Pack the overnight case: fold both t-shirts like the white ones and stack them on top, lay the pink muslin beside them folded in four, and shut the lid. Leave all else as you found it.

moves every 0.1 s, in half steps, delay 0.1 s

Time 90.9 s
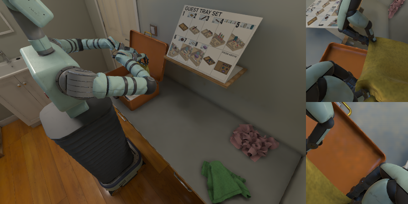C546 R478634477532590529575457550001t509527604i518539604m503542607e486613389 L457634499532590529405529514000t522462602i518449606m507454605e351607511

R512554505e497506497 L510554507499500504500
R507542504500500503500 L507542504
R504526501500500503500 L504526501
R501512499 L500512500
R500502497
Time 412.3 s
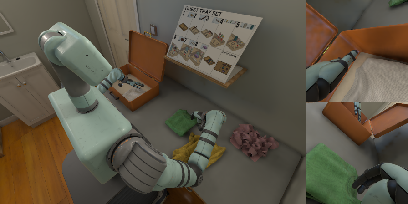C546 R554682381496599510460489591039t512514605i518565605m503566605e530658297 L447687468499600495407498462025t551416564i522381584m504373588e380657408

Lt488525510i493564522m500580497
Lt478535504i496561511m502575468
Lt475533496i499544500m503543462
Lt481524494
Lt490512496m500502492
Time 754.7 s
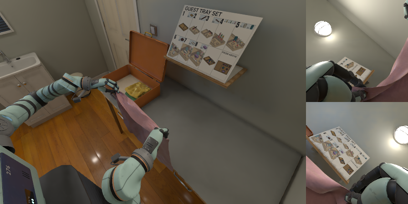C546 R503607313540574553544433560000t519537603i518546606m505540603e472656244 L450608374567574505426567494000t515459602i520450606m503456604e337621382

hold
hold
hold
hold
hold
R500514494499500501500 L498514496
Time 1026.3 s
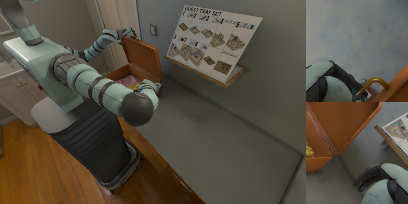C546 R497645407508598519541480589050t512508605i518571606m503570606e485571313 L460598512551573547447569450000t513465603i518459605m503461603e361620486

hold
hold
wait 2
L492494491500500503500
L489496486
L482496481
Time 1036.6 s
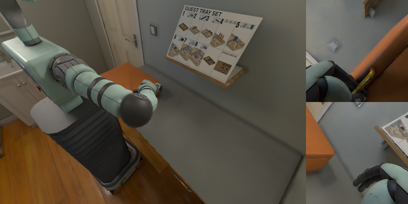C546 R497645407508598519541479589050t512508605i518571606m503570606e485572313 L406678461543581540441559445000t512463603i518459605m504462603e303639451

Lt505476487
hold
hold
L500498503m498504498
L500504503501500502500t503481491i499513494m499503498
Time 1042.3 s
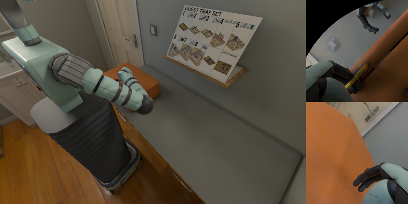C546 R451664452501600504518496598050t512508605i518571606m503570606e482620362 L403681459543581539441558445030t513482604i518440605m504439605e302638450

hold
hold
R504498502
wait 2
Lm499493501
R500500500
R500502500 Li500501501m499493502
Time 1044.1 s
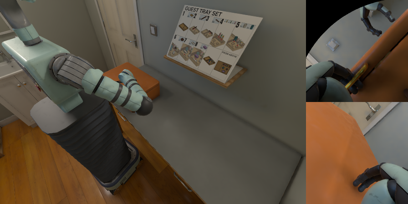C546 R452668452501600504518496598050t512508605i518571606m503570606e481621362 L403681459543581539440558445030t513482604i518440605m503440605e302638450

R500504500 Li500502499
R500504500
R500506500
R500506500
R500498500 L500498500i500500501
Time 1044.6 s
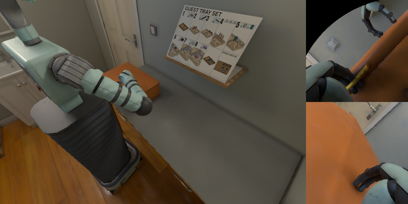C546 R452669453501600503518497598050t512508605i518571606m503570606e481622362 L403681459543581539440558445029t513482604i518441605m503439605e302638450

Rt501500500
hold
Li500501499
Li500501499m500495501
hold
Rt501500499 Li500501500
R500500500 Lm500496500
R500502500
L501494502501498502500
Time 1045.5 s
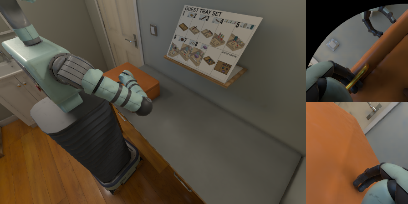C546 R452669452501600504518496598050t513508604i518571606m503570606e481622362 L403681458543581539440558445031t513482604i518439605m503438606e302638450

L501492502m500496501
L501488502
R500500500500500500500t500500501 L501486502m500496501
L501486502
L503484503i500499500m500497500
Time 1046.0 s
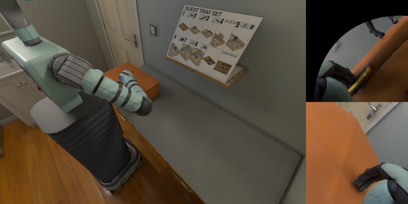C546 R452669452501600503517497598050t513508604i518571606m503570606e481622362 L403679459542581540441558444030t513482604i518440605m504439606e302638449

L503482503
L503482503
L504482502
L503480500m500499501
L500478500
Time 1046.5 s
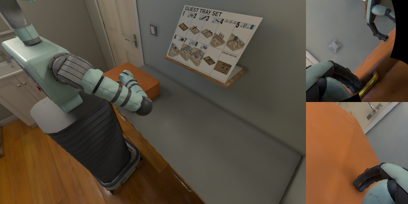C546 R452669453500600503518497598050t513508605i518571606m503570606e481621362 L404675459542581540441558445031t513482604i518439605m504437605e301638450

L500478500m500501500
L499478498m500502499
L497476500m500503499
L497476500e498496510
L500478500m500501500e499498508
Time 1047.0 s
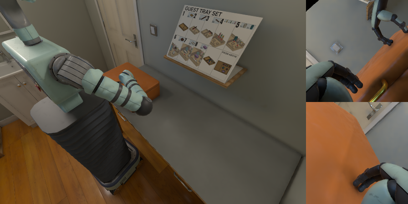C546 R452669453500600503518497598050t513508605i518571606m503570606e481621362 L404669459542581540440558444031t513482604i518439605m504438605e300638449

L502480499
L500484500
L500488500
hold
hold
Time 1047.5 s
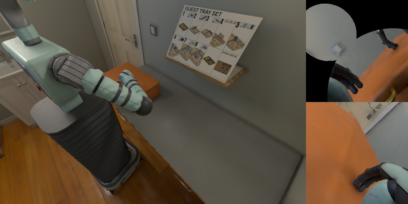C546 R452669453500600503518497598050t513508605i518571606m503570606e481621362 L404665459542581540441558445030t513482604i518439605m504439605e300637450

hold
Rt499500500
L501498502
L504500502
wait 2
R500480500
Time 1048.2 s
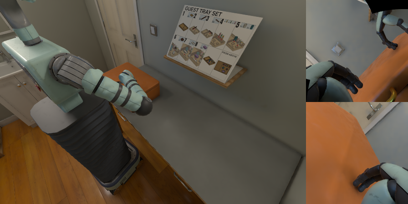C546 R452669453500600503518497598050t513508605i518571606m503570606e481622362 L404665459542581540441558445030t513482604i518439605m504439605e300638450

R500460500i500501500m500501500
R500448500t500499500
R499448498502500499500t501497500i500503500m501503500
R502456496
R503466495502502499500t500497500m500503500
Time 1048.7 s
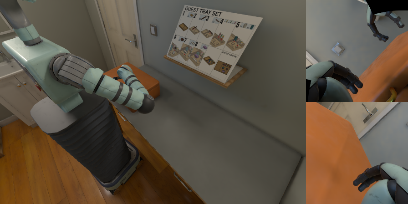C546 R452658453501600504518496598053t513506605i518572606m503572606e483619363 L404665459542581540441558444030t513482604i518439605m504439605e300638450

R507472492503504500500t500496500i500504500m500504500
R511476488503504500500t500497500i500503500m500503500
R513478484t500495500i500505500m500505500
R515480483502502499500t500497500m500503500
R518482481504504499500t500495500i500505500m500505500
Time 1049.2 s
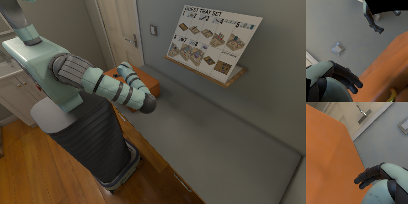C546 R455652450501600506520494598064t513501605i518578606m504578606e486616360 L404665459542581540441558445030t513482604i518439605m504439605e300638450

R519484479
R522484477502504499500t500495500i500505500m500505500
R524484475502504499500
R523486474503502500500t500495499i499504499m500505499
R524488473503502500500
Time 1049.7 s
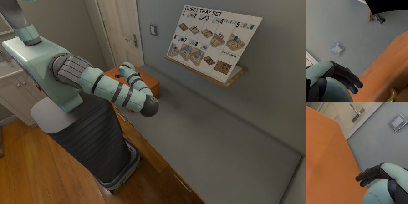C546 R461648444502600508523491597077t513495605i518585606m503584606e489611352 L404665459542581540441558445030t513482604i518439605m504439605e300638450

R524486473502504499500t500495499i500504499m500505500
R526486471502504499500t500498500i500501500m500502500
R529486469502506499500t500498499i500502499m500502500
R532486466504508499500i500501500m500501500e504464458
R537486460504510499500
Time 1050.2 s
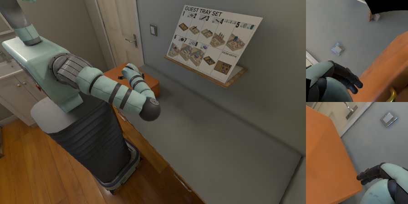C546 R469645436503599511528489595081t512491603i518588605m503589605e490604341 L404665459542581540441558445030t513482604i518439605m504439605e300638450

R543486455503510497500
R548488448503510497500
R551488443504510499500
R555488440504512499500
R556488442503512497500
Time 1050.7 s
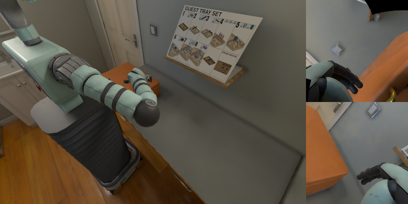C546 R484642420506599515538484591081t512490603i518589604m503589605e489586322 L404665459542581540441558445030t513482604i518439605m504439605e300638450

R545490453502508499500
R530494468502504499500
R516496485
hold
hold
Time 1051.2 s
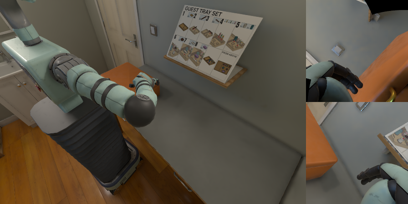C546 R492640412507598516541482590081t512490603i518589604m503589605e487575316 L404665459542581540441558445030t513482604i518439605m504439605e300638450

hold
hold
hold
hold
R496498501
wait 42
L499476506
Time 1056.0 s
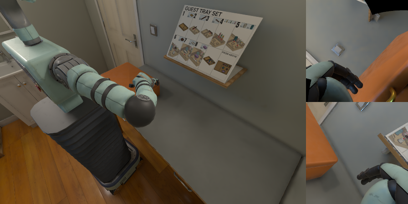C546 R491641412507598516541482590081t512490603i518589604m503589605e487575316 L404665459542581540441558445030t513482604i518439605m504439605e300638450

L500456513
L501442520
L499438524t500502500i500498500m500497500e500494523
L497452525500502500500
L497466525500504500500t500503500i500497500m500497500
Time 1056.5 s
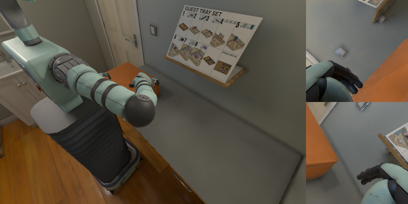C546 R491641412507598516541482590081t512490603i518589604m503589605e487575316 L404654463542581540440558444031t513482604i518439605m504439605e300637453

L497474525498504501500t500504500i500496500m500497500
R498496501 L498478523i500497500
L496480521498502501500t500505500i500496500m500496500
L494480521498504501500t500502500i500498500m500498500
L494482521t500505500i500495500m500495500
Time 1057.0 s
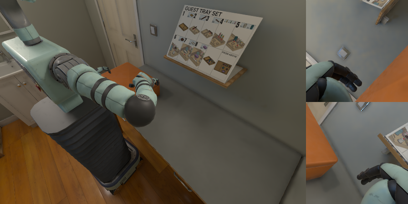C546 R491640412507598516541482590081t512490603i518589604m503589605e487575316 L404647469542583537438556446042t512488604i518433605m503433605e299633461

L495484522498502501500t500502500i500498500m500498500
L495486522498504501500t500506500i500494500m500494500
L494486521498504501500t500502500i500498500m500498500
L494488521t500507500i500494500m500494500
L492488522498502501500t500502500i500498500m500498500
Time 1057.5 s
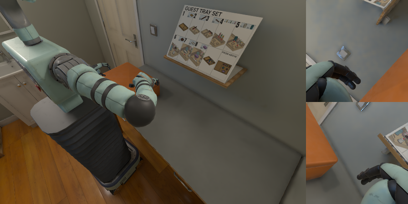C546 R491640412507598516541482590081t512490603i518589604m503589605e487575316 L403643475543584534435555447052t512493604i518428605m503428605e297629467

L492488522500504503500t500507500i500494500m500493500
L490488523500504503500t500502500i500498500m500498500e490474532
L489490524498504501500t500507500i500493500m500493500
L490490526498504501500t500503500i500498500m500498500
L490488526498502501500t500507500i500493500m500493500
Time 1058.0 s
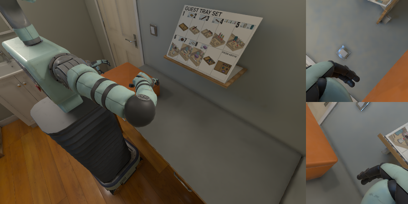C546 R491640412507598516541482590081t512490603i518589604m503589605e487575316 L400641481542585532432553449067t512500605i518420605m503421605e293622474

L489488527498502501500t500503500i500497500m500497500
L488488530498504501500t501506500i500494500m500493500
L487488531498504501500t501503500i500498500m500497500
L485488533498502501500t500505499i500495499m500494500
L483488537500502503500
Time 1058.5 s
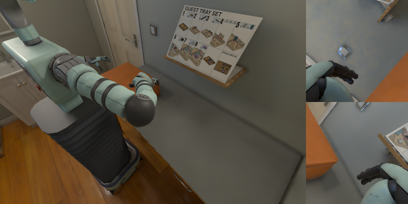C546 R491640412507598516541482590081t512490603i518589604m503589605e487575316 L398639488542586529430551450080t513507604i518414605m503414606e290615479

L480488542498504504500t500503499e481440531
L477488547498506504500
L473486555498506504500
L467486560495504504500
L462488567498504504500
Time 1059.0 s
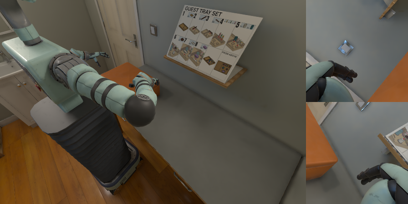C546 R491640412507598516541482590081t512490603i518589604m503589605e487575316 L392636501540588526426548452080t513511603i518411604m503410606e284598486

R499498498500502500500 L458488572498504504500
L456488576498504504500
L457488574498504504500
R500496500 L465490559498504504500
L476492540
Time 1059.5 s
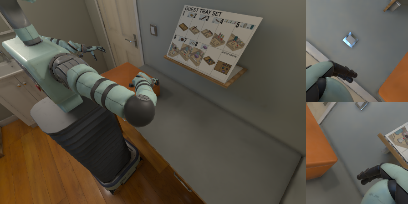C546 R491640412507598516542483589081t512490603i518589604m503589605e487576316 L380633522538590522422543455080t513511603i518411604m503410606e279575488

L488494520
L497498505500500500500
hold
hold
hold
